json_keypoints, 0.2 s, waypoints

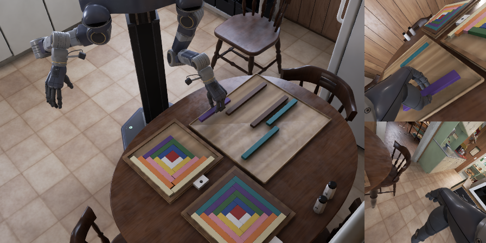R 332 -401 264, 0 0 -100, 88 -48 0, 96, tips 15 -12 123, 21 106 124, 4 106 125, -13 107 122, -28 104 102. L 375 251 54, 2 0 -100, -88 -48 -2, 19, tips 15 -30 124, 23 -63 126, 6 -63 125, -10 -40 59, -21 -40 53. Base. Camera 1575 -97 1434, -64 10 -76, 21 98 -5
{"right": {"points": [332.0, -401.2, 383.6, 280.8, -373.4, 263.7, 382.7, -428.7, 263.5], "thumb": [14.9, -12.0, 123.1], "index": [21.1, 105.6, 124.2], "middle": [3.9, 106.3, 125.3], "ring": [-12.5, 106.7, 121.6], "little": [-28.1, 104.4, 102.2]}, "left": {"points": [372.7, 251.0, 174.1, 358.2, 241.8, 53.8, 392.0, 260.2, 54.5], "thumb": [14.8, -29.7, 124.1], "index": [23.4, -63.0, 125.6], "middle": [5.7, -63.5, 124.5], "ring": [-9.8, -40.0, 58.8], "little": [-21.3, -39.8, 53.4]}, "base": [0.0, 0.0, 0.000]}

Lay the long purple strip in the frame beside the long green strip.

{"right": {"points": [332.2, -400.4, 383.8, 280.9, -372.6, 263.9, 382.8, -428.2, 263.6]}, "left": {"points": [400.6, 213.8, 190.1, 401.6, 206.4, 69.7, 425.1, 208.9, 72.1], "thumb": [17.2, -48.8, 118.0], "index": [22.3, -53.0, 122.4], "middle": [5.4, -56.1, 121.5], "ring": [-9.9, -40.5, 57.5], "little": [-21.6, -41.9, 51.0]}, "base": [0.5, -0.4, -0.001]}
